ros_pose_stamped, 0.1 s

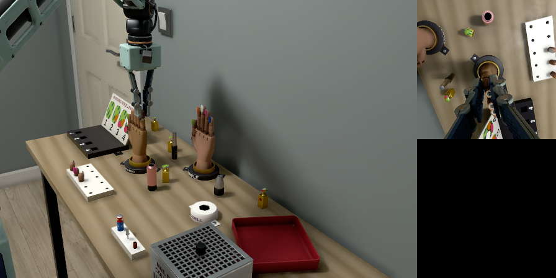R 524 374 195, -1 0 -100, -100 -3 1, 12. Base. Camera 65 -604 575, 53 75 -40, 82 -57 3
pose: {position: {x: 0.5240, y: 0.3742, z: 0.1949}, orientation: {x: 0.717, y: -0.697, z: -0.002, w: 0.002}}
gripper: {position: 0.0122}
base: {forward: 0.0000, left: 0.0000, turn_left: 0.000}

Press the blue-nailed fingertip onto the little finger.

pose: {position: {x: 0.5231, y: 0.3730, z: 0.1899}, orientation: {x: 0.717, y: -0.697, z: -0.002, w: 0.002}}
gripper: {position: 0.0000}
